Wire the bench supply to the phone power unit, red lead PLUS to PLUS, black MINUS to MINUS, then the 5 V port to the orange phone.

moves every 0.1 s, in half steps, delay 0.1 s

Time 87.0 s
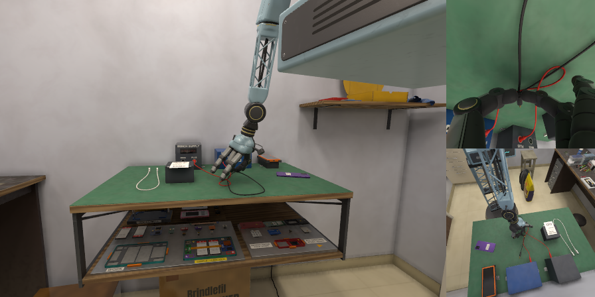C507 R509553473475595518427493432004t500483658i530604672m500510661r470602673e553377430

R431446547500524500500r500495502e547498510
R418460548498528500500i500496502r500495502e505510507
R409472554498532500500t500505497i500496502m500492495e474522507
R404480557498534500500t500506497m500490495e452530504
R402482557498534500500t500507496m500489494e440534502
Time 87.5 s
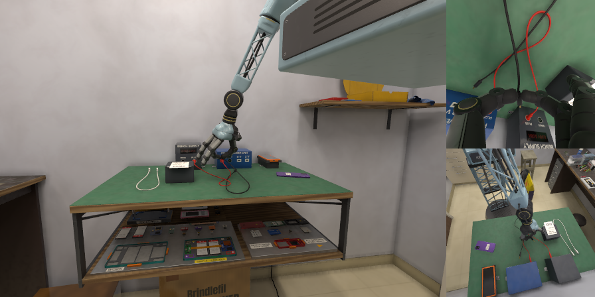C507 R489542486481595522412493453004t500483658i530596676m500510661r470595676e554381432

R399486552498530500500t500508496m500488493
R396488547500528500500t500509495m500487492
R394498535502520500500m500486491
R391508522502514500500
R391520512502510500500i500499500
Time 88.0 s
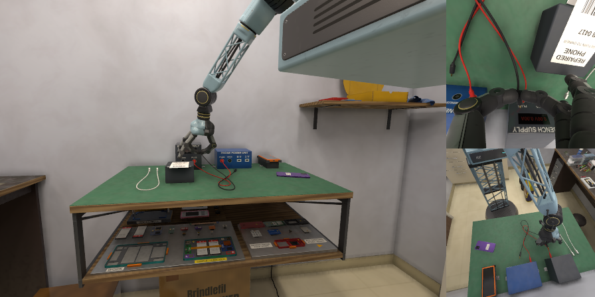C507 R463540498487596525403493475003t500483658i530595676m500510661r470595676e537393432

R400530507502508500500
R425548504
R454558503
R479554502502500502500
R491536502
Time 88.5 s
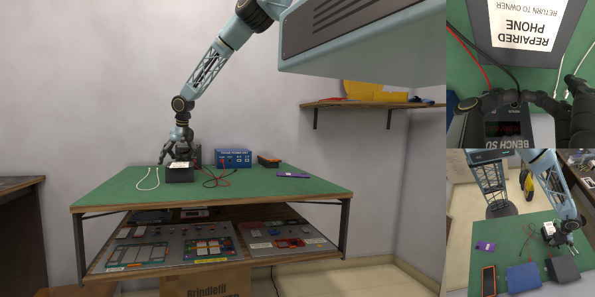C507 R444549499489596525402494480003t500483658i530594676m500510661r470595676e524408431

R498522500t500506496m500490494r500499501
R498512500t500504497m500493496e497514503
Re502506502
R500502500
R502500500t500504498
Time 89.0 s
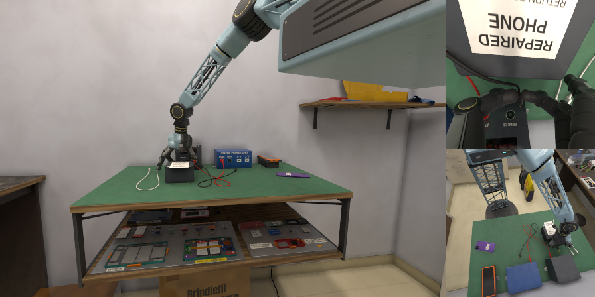C507 R442555499488596526402493480003t500483658i530594676m500510661r470594677e523413431

hold
hold
Ri500502500r500502499
Ri500509496r500509496
hold
Ri500509495r500509495
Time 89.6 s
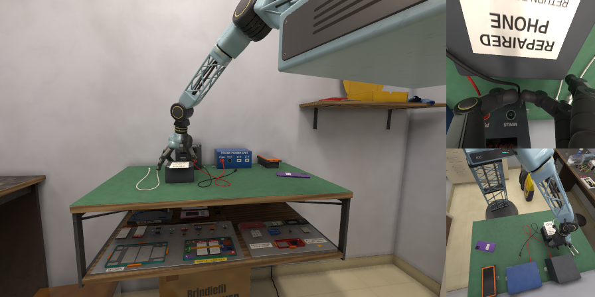C507 R443555499488596526402493480003t500483658i530597676m500510661r470596676e523413431

Ri500508495r500508495
Ri500508495r500508495
Ri500508495r500508495
Ri500508495r500508495
Ri500508494r500508494
